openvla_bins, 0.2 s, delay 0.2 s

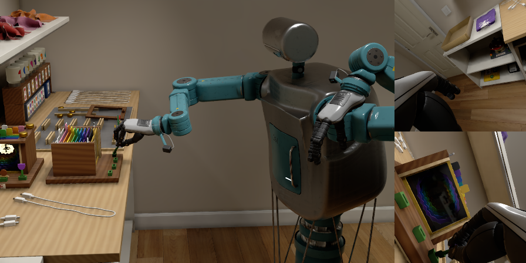R -256 37 1779, -60 56 58, -79 -51 -33, 0, tips 15 39 125, 24 52 126, 6 55 125. L 295 44 1188, 0 95 30, 73 -20 65, 96, tips 15 12 123, 21 -106 124, 4 -106 125. Base. Camera 638, 1 -96 -30

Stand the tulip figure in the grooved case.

125 128 127 132 139 114 0 128 128 128 128 128 128 128 128 128 128 128 128 128 128 128 255 128 128 128 128 128 128 128 128 128 128 128 128
